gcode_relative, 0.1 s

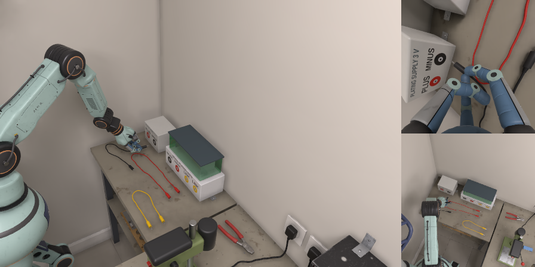R 536 178 49, 57 -11 -81, -80 15 -58, 14, tips 0 29 102, 8 -4 142, -8 -2 143. Camera 50 -990 1047, 48 66 -58, 83 -55 6

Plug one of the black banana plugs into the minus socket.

G91 G1 X1.7 Y1.8 Z0.3 A0.1 B0.4 C2.4 S11.3
